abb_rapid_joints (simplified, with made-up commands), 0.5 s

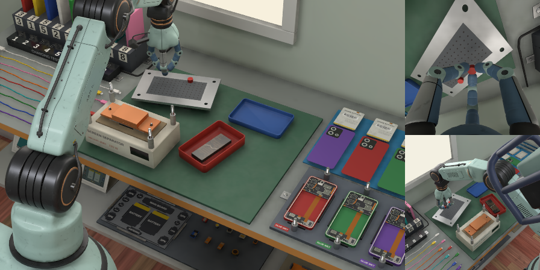R joints -13 41 66 -3 62 -17, 594 137 91, 1 0 -100, 86 51 1, 12, tips 0 -15 146, 11 7 146, -12 7 146. Torso joints 236. Base. Camera -679 -787 1222, 63 40 -66, 52 -85 -2
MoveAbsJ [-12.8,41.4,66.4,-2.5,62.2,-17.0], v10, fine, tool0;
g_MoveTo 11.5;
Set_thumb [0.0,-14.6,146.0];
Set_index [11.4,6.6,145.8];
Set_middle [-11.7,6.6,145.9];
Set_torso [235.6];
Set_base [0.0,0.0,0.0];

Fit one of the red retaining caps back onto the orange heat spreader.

MoveAbsJ [-16.4,23.3,88.1,-3.2,59.2,-13.0], v300, fine, tool0;
g_MoveTo 0.0;
Set_thumb [0.0,-9.8,143.8];
Set_index [5.0,3.0,142.5];
Set_middle [-5.0,2.7,142.6];
Set_base [0.0,-0.1,0.0];
